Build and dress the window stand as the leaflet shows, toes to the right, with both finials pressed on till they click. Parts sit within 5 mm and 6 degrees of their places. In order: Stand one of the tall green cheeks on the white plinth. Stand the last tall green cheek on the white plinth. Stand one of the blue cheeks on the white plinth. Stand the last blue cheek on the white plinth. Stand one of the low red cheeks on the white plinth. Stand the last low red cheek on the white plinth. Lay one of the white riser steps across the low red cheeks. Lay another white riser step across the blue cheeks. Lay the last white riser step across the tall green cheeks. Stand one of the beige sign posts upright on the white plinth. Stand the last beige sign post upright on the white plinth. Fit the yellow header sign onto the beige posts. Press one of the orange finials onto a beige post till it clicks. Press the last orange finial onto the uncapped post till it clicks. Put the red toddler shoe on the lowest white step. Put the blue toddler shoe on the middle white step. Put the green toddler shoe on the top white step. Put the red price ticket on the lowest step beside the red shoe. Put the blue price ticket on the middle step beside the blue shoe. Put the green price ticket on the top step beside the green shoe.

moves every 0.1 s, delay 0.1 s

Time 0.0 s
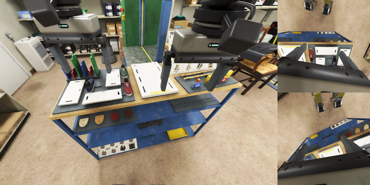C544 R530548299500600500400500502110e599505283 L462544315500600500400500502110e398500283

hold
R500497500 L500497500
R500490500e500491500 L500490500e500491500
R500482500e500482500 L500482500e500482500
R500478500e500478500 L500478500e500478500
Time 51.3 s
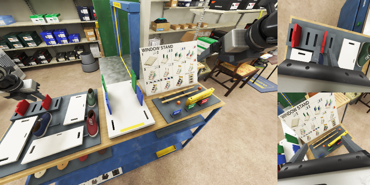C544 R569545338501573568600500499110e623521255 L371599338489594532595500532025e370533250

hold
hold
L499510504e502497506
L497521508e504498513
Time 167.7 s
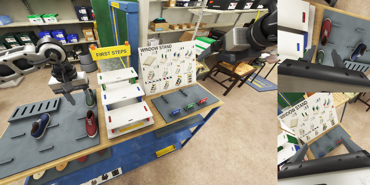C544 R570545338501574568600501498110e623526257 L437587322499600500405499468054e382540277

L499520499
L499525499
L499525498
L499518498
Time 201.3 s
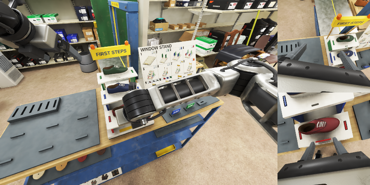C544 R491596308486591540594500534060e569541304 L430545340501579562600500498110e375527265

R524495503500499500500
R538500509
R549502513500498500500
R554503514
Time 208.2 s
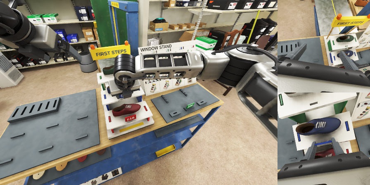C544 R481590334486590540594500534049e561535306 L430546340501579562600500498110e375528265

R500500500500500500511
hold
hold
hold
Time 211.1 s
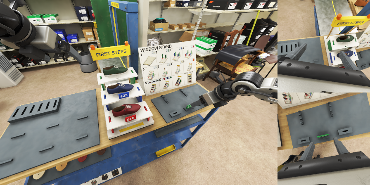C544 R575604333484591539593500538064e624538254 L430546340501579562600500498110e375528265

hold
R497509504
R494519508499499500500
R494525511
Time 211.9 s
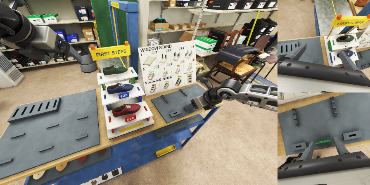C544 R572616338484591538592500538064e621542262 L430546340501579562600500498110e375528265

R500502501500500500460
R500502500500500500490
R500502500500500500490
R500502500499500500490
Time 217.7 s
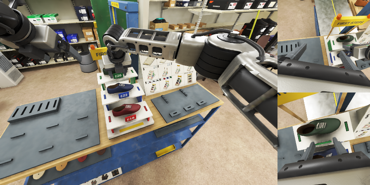C544 R473577359486591540594500533060e545529306 L430546340501579562600500498110e375528265

hold
R500496498500500500540
R501489495500500500540
R505484494500500500520
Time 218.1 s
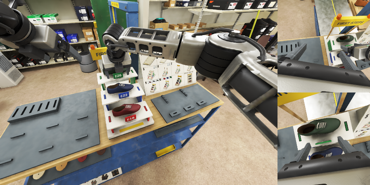C544 R473575358486591540594500533100e545528305 L430546340501579562600500498110e375528265

R511485493500501500500
R522486493501502500500
R535486492502504501500
R547486491503506501500
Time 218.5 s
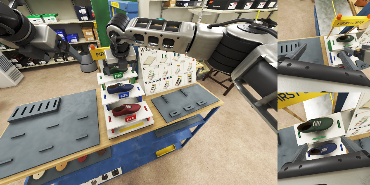C544 R482569355487590542595500530110e557524305 L430546340501579562600500498110e375528265

R555485490503507501500
R559485489503507501500
R560485489503507501500e555492482
R560485490504507501500e554493477
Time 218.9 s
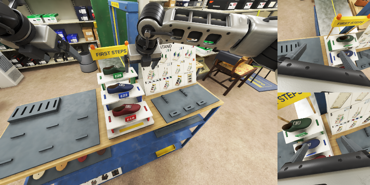C544 R507562350490587548598500520110e581520300 L430546340501579562600500498110e375528265

R560485490504507501500e551495473
R560485489503507501500
R560484489503507501500
R560484489505506500500
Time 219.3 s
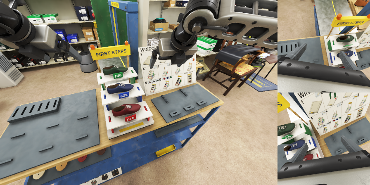C544 R533555345493583555600502510110e602520286 L430546340501579562600500498110e375528265

R561484489507506500500
R559485489508506499500
R556485490508505499500
R547488492506504499500
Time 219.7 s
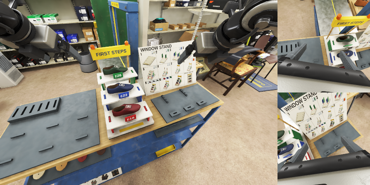C544 R559548340499576565600500502110e619524266 L430546340501579562600500498110e375528265

R535491494505503499500
R521495496503502500500
R509498498
hold
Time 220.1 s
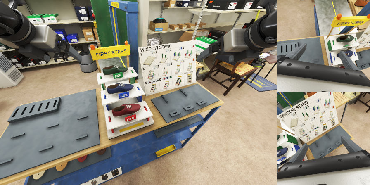C544 R570545338501573568600500499110e623526257 L430546340501579562600500498110e375528265

hold
hold
hold
hold
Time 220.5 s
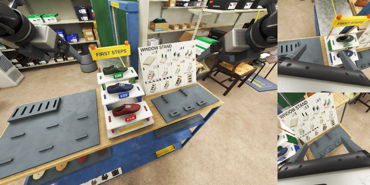C544 R570545338501573568600500499110e623526257 L430546340501579562600500498110e375528265

hold
hold
hold
hold
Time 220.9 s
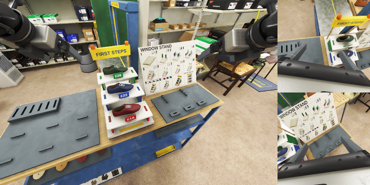C544 R570545338501573568600500498110e623526257 L430546340501579562600500498110e375528265

hold
hold
hold
hold
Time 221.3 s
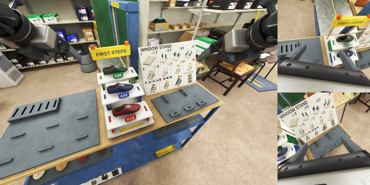C544 R570545338501573568600500498110e623526257 L430546340501579562600500498110e375528265

done
